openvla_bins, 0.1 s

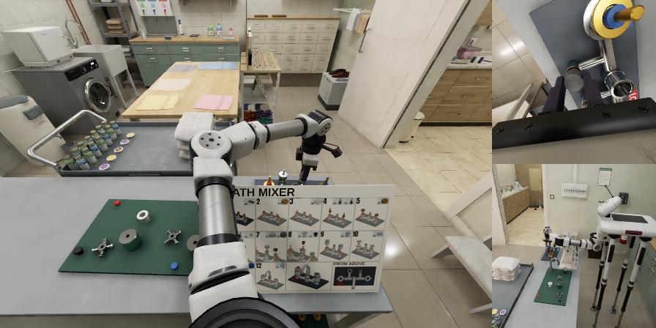R 225 41 742, 0 75 66, -17 65 -74, 29. Base. Camera 1462, 0 -75 -66

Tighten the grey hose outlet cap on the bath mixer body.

128 128 128 128 128 128 101 128 128 128
